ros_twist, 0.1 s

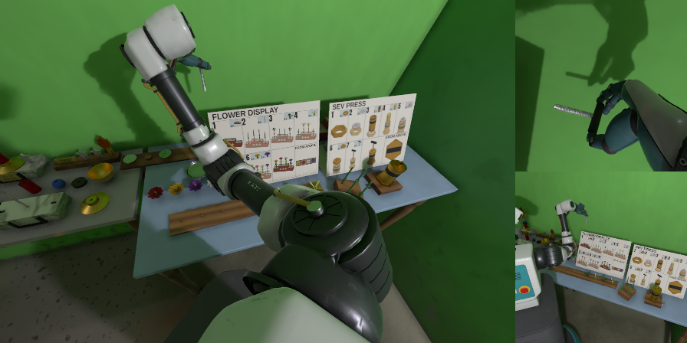R 562 -510 386, 2 -83 -56, 100 3 0, 45, tips 16 18 124, 24 85 125, 6 71 124, -10 43 56, -22 42 51. Base. Head -56 47. Camera 77 -86 622, 32 -55 -77, -83 -56 5

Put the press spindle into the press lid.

twist: {linear: {x: -0.008, y: 0.007, z: 0.019}, angular: {x: 0.00, y: -0.02, z: 0.23}}
gripper: {position: 0.030}
thumb: {thumb_x: 0.000, thumb_y: 0.000, thumb_z: 0.000}
index: {index_x: 0.000, index_y: 0.000, index_z: 0.000}
middle: {middle_x: 0.000, middle_y: 0.000, middle_z: 0.000}
ring: {ring_x: 0.000, ring_y: 0.000, ring_z: 0.000}
little: {little_x: 0.000, little_y: 0.000, little_z: 0.000}
cmd_vel: {linear: {x: 0.000, y: 0.000}, angular: {z: 0.00}}
head: {pan: 0.00, tilt: 0.00}
